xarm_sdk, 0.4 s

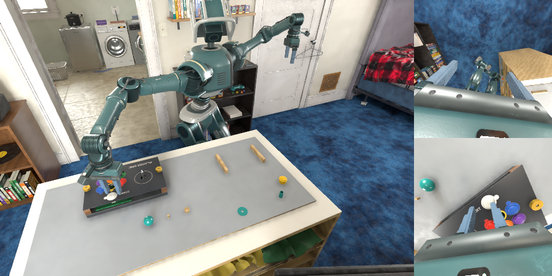R 74 -789 955, 1 -1 -100, -89 -47 -1, 34. L 370 346 1169, 0 0 -100, 50 -86 0, 110. Base. Camera 662 -1069 1573, -43 69 -58, 85 52 -2
right.set_servo_cartesian([74.4, -788.7, 955.2, -179.5, -0.7, -62.3])
right.set_gripper_position(264)
left.set_servo_cartesian([369.9, 346.4, 1169.4, 179.8, 0.0, 30.1])
left.set_gripper_position(850)
base.move(0.0, 0.0, 0.0)

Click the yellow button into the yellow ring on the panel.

right.set_servo_cartesian([160.9, -716.3, 958.9, -179.5, -0.6, -62.2])
left.set_servo_cartesian([370.2, 346.6, 1169.4, 179.8, 0.0, 30.1])
base.move(0.0, 0.2, 0.0)
